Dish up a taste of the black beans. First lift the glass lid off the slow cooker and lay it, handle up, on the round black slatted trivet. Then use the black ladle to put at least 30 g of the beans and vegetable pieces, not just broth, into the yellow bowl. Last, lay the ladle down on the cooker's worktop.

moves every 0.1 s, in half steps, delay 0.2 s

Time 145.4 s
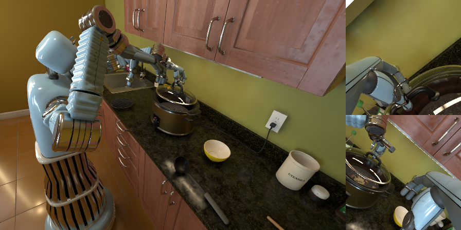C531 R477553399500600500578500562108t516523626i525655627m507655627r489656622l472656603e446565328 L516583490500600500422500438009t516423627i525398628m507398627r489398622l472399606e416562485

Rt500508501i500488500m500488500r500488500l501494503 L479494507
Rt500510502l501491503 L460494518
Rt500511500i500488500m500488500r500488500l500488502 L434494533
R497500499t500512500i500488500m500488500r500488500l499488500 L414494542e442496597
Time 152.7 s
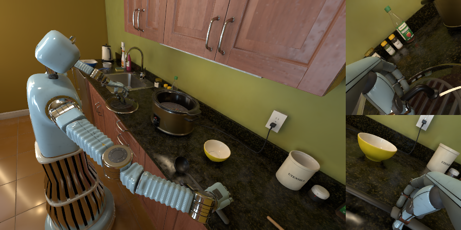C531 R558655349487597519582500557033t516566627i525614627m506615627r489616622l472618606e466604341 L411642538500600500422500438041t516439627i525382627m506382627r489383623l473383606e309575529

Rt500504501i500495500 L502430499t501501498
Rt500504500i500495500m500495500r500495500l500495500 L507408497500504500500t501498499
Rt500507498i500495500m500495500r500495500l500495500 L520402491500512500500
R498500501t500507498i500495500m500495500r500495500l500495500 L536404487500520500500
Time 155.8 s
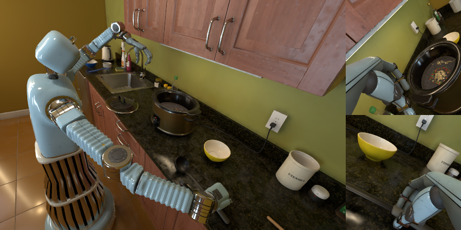C531 R558655349487597519582500557019t516571628i525606627m506606627r489607623l473604606e466604340 L452565523500600500401500511045t516442627i525380627m506379627r489379623l473376606e357565535

Rt500496499i500505500m500505500r500505500l500505500
Rt501495499i500509500m500508500r500506500l500513500
Rm500506500r500506500
Rt500498500i500504500l500508500
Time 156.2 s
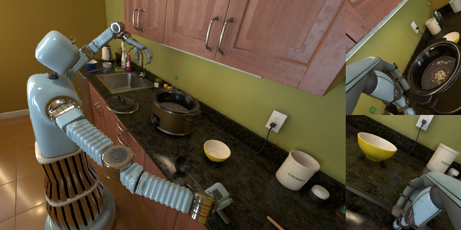C531 R558655349487597519582500557025t516568627i525609628m506610627r489610623l473607606e466604340 L452565523500600500401500511045t516442627i525380627m506379627r489379623l473376606e357565535

Rt500498501
Rt500500499
Rt500501498
hold
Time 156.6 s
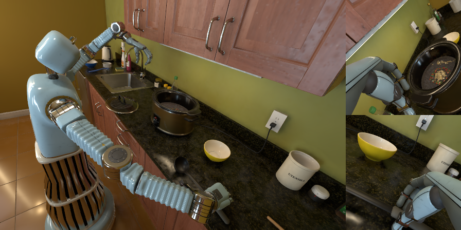C531 R558655349487597519582500557035t516563629i525614628m506614627r489614623l473617606e466604340 L452565523500600500401500511045t516442627i525380627m506379627r489379623l473376606e357565535

hold
hold
hold
hold
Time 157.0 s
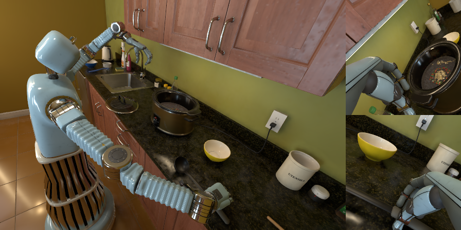C531 R558655349487597519582500557034t516564627i525614628m506614627r489615623l473618606e466604340 L452565523500600500401500511045t516442627i525380627m506379627r489379623l473376606e357565535

hold
R498496501
R496492500
R495492498
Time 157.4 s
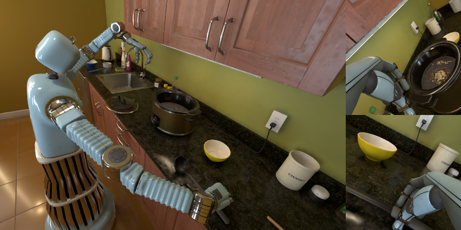C531 R558655349487597519582500557034t516564627i525614628m506614627r489615623l473618606e466604340 L452565523500600500401500511045t516442627i525380627m506379627r489379623l473376606e357565535

R497494499
hold
hold
hold
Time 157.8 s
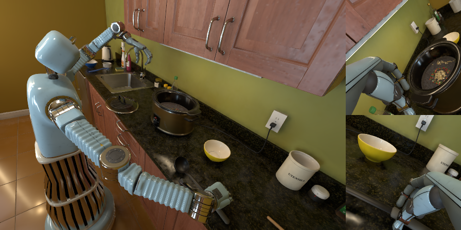C531 R558653349487597519582500557034t516564627i525614628m506614627r489615623l473618606e465603339 L452565523500600500401500511045t516442627i525380627m506379627r489379623l473376606e357565535

hold
hold
R500500500
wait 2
R498502501t500504499i500495500m500495500r500495500l500496500
hold
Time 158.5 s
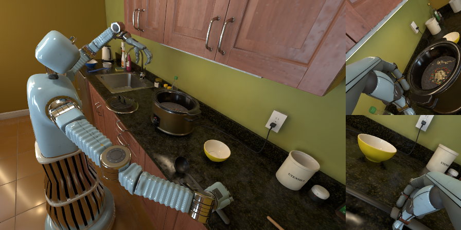C531 R558654349487597519582500557034t516564627i525614628m506614627r489615623l473618606e465603339 L452565523500600500401500511045t516442627i525380627m506379627r489379623l473376606e357565535

Rt500504501i500495500m500495500r500495500l500495500
Rt500504501i500495500m500495500r500495500l500495500
R500500500t500505500i500495500m500495500r500495500l500495500
Rt500504499i500495500m500495500r500495500l500495500
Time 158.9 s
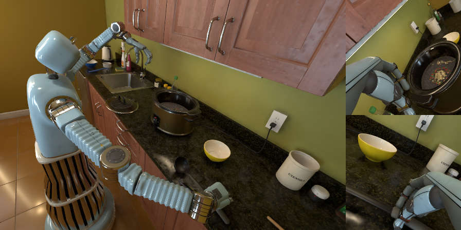C531 R558654349487597519582500557025t516568627i525610628m506609627r489610623l473613606e465604339 L452565523500600500401500511045t516442627i525380627m506379627r489379623l473376606e357565535

Rt500500501i500495500m500501500r500500499l500495500
Rt500501500i500499499m500500499r500499499l500495500
Rt500504499i499499499
hold
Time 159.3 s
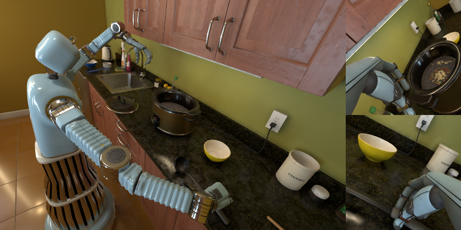C531 R558654349487597519582500557019t516570627i525605628m506606627r489606623l472607606e465604339 L452565523500600500401500511045t516442627i525380627m506379627r489379623l473376606e357565535

Rt500505498i499497499m500498500
Rt501510498i500494499m500497500
Rt501515496i499491498m500495499r500498500
Ri499491498
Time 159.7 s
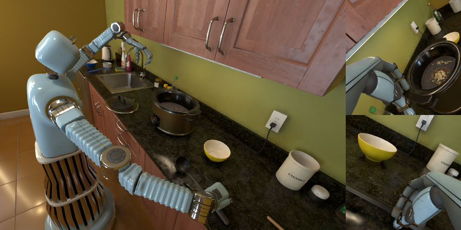C531 R558654349487597518582500557019t516571627i524606627m506606627r489606622l472604606e465604339 L452565523500600500401500511045t516442627i525380627m506379627r489379623l473376606e357565535

R500496500t501515495i499490498m500494499l500499500
R498486501
R498474501
R500466504
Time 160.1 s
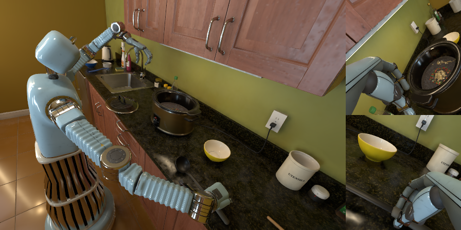C531 R558654349487597518582500557017t516573628i525605627m507606627r489606622l472604606e465604339 L452565523500600500401500511045t516442627i525380627m506379627r489379623l473376606e357565535

R501460508
R502458514
R502454519
R501462517
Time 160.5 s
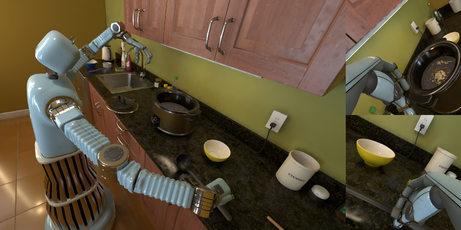C531 R558647350487598518582500557016t516572628i525605627m507605627r489606622l472603606e464600337 L452565523500600500401500511045t516442627i525380627m506379627r489379623l473376606e357565535

R501474513
R501486506
R501494502
hold
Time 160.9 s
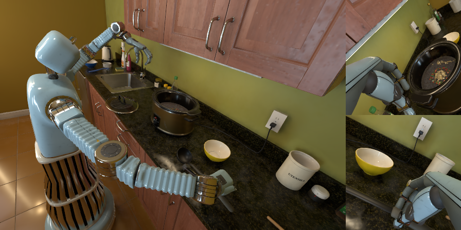C531 R559640353487598518582500557016t516572628i525605627m507605627r489606622l472603606e463596336 L452565523500600500401500511045t516442627i525380627m506379627r489379623l473376606e357565535

hold
R501476506499500498500e496476495
R501450513498502496500e491462489
R502424519495502493500
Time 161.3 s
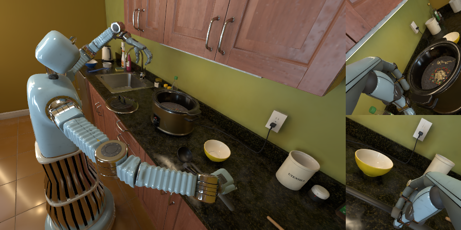C531 R559639353487598518582500557016t516572628i525605627m507605627r489606622l472603606e464596336 L452565523500600500401500511045t516442627i525380627m506379627r489379623l473376606e357565535

R503408527492502492500
R505400531492502492500
R505398531494502492500
R503398531493502490500
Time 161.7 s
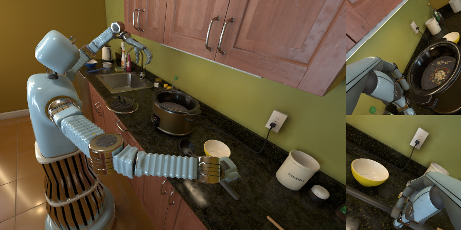C531 R560624357492599514583499556016t516572628i525605627m507605627r489606622l472603606e461586334 L452565523500600500401500511045t516442627i525380627m506379627r489379623l473376606e357565535

R501402537493502490500
R497408549492502491500
R496414561492502491500
R490424572492500491500
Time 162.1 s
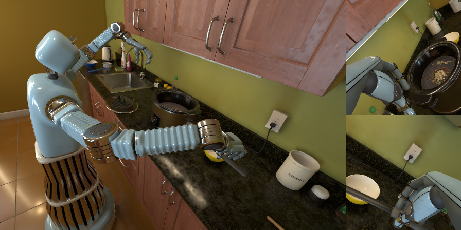C531 R561602365499600509584496555016t516572628i525605627m507605627r489606622l472603606e460577336 L452565523500600500401500511045t516442627i525380627m506379627r489379623l473376606e357565535

R486438583492500492500
R483452590492500492500
R480466598490500493500
R476476600490500493500
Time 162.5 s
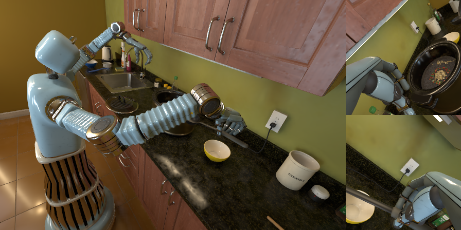C531 R559585380506600501584495554016t516572628i525605627m507605627r489606622l472603606e463574339 L452565523500600500401500511045t516442627i525380627m506379627r489379623l473376606e357565535

R475480603491498495500
R475484603491498495500
R475484603493498494500
R474484601490498493500e533496560
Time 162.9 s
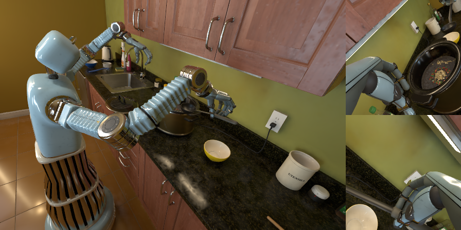C531 R555579402510599493584495554016t516572628i525605627m507605627r489606622l472603606e468576346 L452565523500600500401500511045t516442627i525380627m506379627r489379623l473376606e357565535

R473482599488500492500e528490564
R470482596483500490500
R469484588477498486500
R471486569473498483500
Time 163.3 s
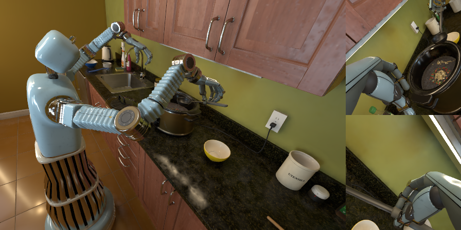C531 R549575424516598485584495555016t516572628i525605627m507605627r489606622l472603606e475575360 L452565523500600500401500511045t516442627i525380627m506379627r489379623l473376606e357565535

R473488553470500482500
R474492544470500482500
R472496545470498482500
R471500548470500482500
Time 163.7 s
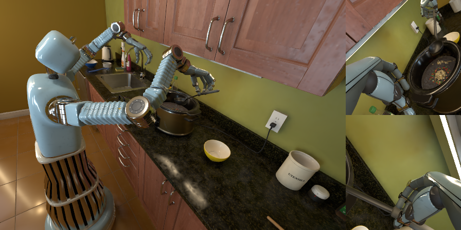C531 R544572439527590465583496556016t516572628i525605627m507605627r489606622l472603606e479572374 L452565523500600500401500511045t516442627i525380627m506379627r489379623l473376606e357565535

R471502550470500482500
R468506551469500483500
R468510551469500483500
R467514554471500484500
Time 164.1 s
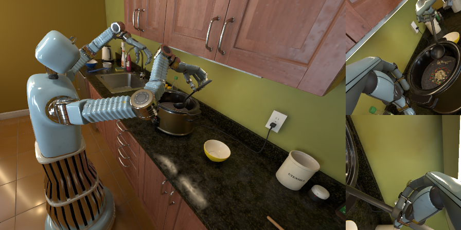C531 R538571449539575446583497556016t516572628i525605627m507605627r489606622l472603606e480571386 L452565523500600500401500511045t516442627i525380627m506379627r489379623l473376606e357565535

R468518551474500485500
R476514539479500487500
R484510524486498493500e494492527
R492504512492498497500e496492511
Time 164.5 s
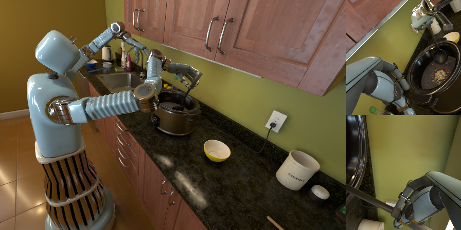C531 R531574460547555431583499556016t516572628i525605627m507605627r489606622l472603606e479570399 L452565523500600500401500511045t516442627i525380627m506379627r489379623l473376606e357565535

hold
hold
Rt502515495i499491498r500497500
R499500498
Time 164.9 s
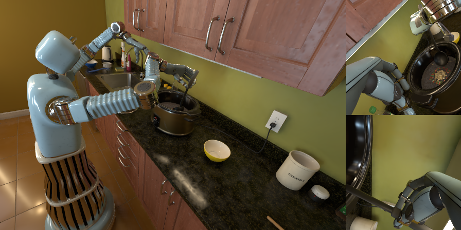C531 R529574463550548428582500557016t516572628i525605627m507605627r489606622l472603606e479569403 L452565523500600500401500511045t516442627i525380627m506379627r489379623l473376606e357565535

hold
R495504504499502498500
R491514515494502496500
R487520525491500495500
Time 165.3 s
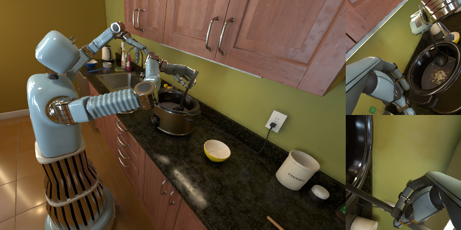C531 R529575463550548428582500557016t517572628i525605627m507605627r489605623l472603606e479569403 L452565523500600500401500511045t516442627i525380627m506379627r489379623l473376606e357565535

R486522528494500496500
R484522524497500497500
R486520519
R488520518501500502500
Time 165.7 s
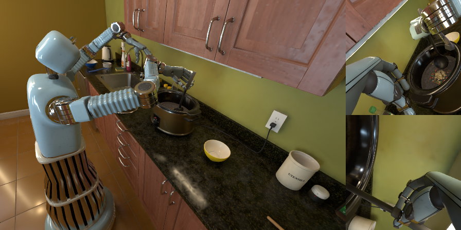C531 R527579468551543425583501556016t517572628i525605627m507605627r489605623l472603606e478571408 L452565523500600500401500511045t516442627i525380627m506379627r489379623l473376606e357565535

R490518517503500503500
R489516516505500502500
R489516514505500502500
R492516512507500506500
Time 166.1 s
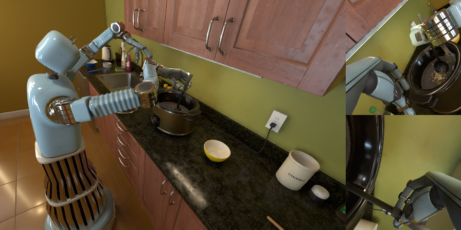C531 R524583472550544426583501556016t517572628i525605627m507605627r489605623l472603606e477573412 L452565523500600500401500511045t516442627i525380627m506379627r489379623l473376606e357565535

R496512511510500507500
R496510506512500508500
R497510503515500509500
R499508498517500510500
